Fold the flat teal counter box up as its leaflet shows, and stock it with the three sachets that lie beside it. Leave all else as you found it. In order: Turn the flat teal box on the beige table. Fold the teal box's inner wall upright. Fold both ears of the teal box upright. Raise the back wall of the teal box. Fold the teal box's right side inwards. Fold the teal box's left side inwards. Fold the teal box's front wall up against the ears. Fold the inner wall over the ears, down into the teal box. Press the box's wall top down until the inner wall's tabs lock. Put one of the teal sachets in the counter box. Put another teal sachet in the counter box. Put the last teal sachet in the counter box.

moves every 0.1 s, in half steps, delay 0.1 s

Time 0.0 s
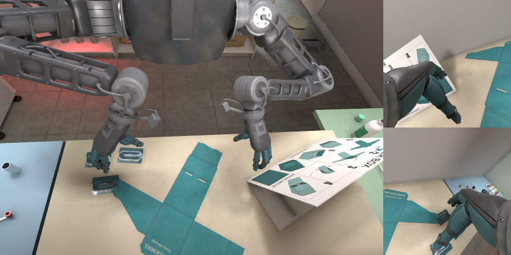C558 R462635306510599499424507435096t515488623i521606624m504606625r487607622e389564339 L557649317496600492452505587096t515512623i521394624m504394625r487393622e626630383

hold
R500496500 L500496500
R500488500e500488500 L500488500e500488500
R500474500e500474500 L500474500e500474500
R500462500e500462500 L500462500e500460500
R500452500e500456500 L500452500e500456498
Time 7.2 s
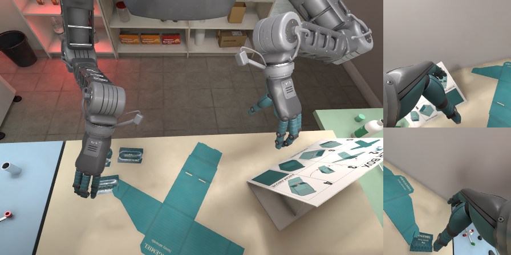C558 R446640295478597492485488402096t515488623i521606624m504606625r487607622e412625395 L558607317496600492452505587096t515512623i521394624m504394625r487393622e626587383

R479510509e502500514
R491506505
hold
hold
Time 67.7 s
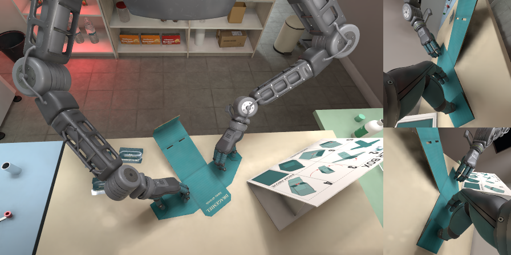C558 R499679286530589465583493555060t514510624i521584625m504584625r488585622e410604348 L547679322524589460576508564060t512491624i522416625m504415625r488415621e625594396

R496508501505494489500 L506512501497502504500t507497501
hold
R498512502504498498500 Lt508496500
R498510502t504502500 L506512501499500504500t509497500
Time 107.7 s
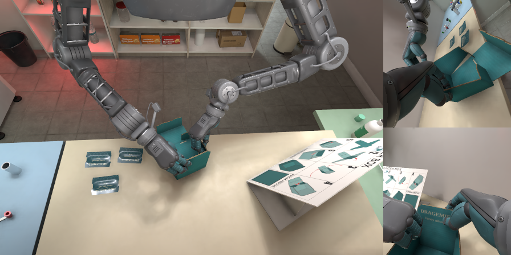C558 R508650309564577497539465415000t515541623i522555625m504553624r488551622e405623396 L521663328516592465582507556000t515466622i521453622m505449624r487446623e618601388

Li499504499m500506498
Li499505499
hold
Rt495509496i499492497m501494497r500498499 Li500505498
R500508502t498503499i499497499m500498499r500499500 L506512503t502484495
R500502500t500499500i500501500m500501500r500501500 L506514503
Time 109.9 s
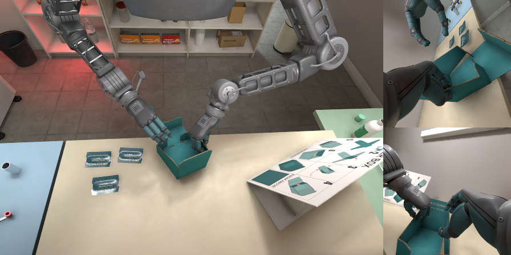C558 R489646342556577469534444424050t515515624i522579626m504580625r487580622e394604439 L521664328516592465582507556000t514466623i520454623m504451624r487448622e618601388

R500536609476508505500
R500546597478506505500
R500562564486504504500
R499580526
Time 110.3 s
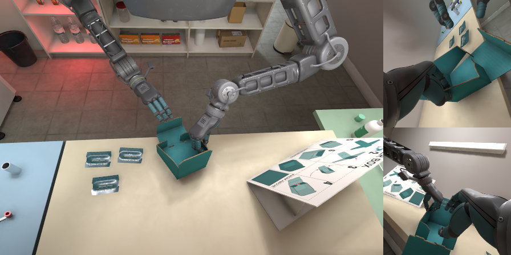C558 R489653359552573456533435431050t515515624i522579626m504580625r487580622e399595454 L521664328516592465582507556000t514466623i520454622m504451624r487448622e618601388

R500588502
R501586494
R503572490
R504552487500500500500
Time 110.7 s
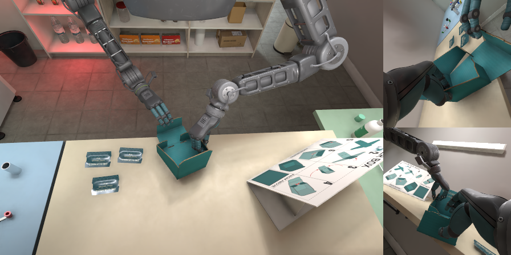C558 R489670360552573455533435432050t515515624i522579626m504580625r487580622e402603448 L521664328516592465582507556000t514466623i520454622m504451624r487448622e618601388

R503528492 Lr501504499
hold
hold
hold
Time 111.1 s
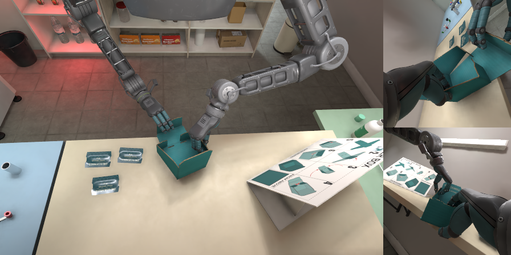C558 R490675358552573455533435432050t515515624i522579626m504580625r487580622e403605446 L521664328516592465582507556000t514466623i520454622m504451624r487448622e618601388

hold
hold
R502498500
hold
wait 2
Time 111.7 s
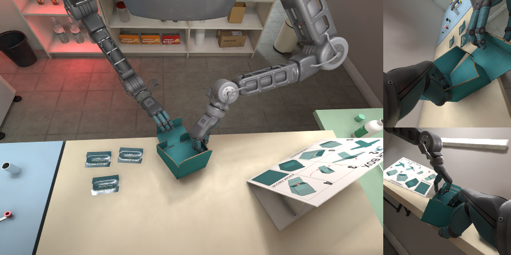C558 R490675358552573455533435432050t515515624i522579626m504580625r487580622e403605446 L521664328516592465582507556000t514466623i520454622m504451624r487449622e618601388

Ri499508500m500507500r500508500
Ri499506500m500509501r501509500
Ri500509500m500509501r501509500
Ri500509499m500509500r500509499
Ri500509499m500509500r499509499
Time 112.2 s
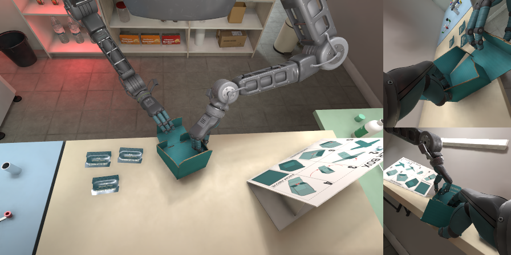C558 R490675358552573455533435432062t515515624i521591625m504592626r488593622e403605446 L521664328516592465582507556000t514466623i520454622m504451624r487449622e618601388

Ri500509499m500510500r499509499
Ri500507499m500510499r500509498
Ri500506499m500510499r500508498
Ri500505499m500510498r500506499
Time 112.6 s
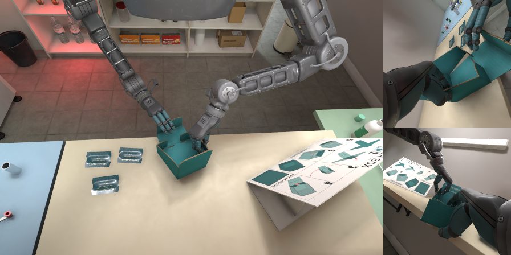C558 R490675358552573455533435432074t515515624i521601624m504606625r487605620e403605446 L521664328516592465582507556000t514466623i520454622m504451624r487449622e618601388

Rm500509498r500504500
Ri500503500m500507499r500503500
Ri500503500r500503500
R498502500i501503499m500503500r500503500
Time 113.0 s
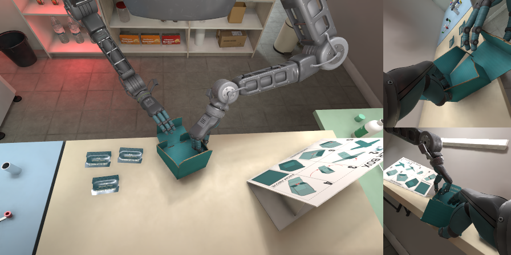C558 R490675358552573455533435432080t515515624i521605624m504614624r487609620e403605446 L521664328516592465582507556000t514466623i520454622m504451624r487449622e618601388

R498512496i501505499m500503500r500503500 L500512500
R497520492500498500500r500503499 L498512498
R499520490i500504499r500504499 L498512498
R499514494i500505498 L498512498
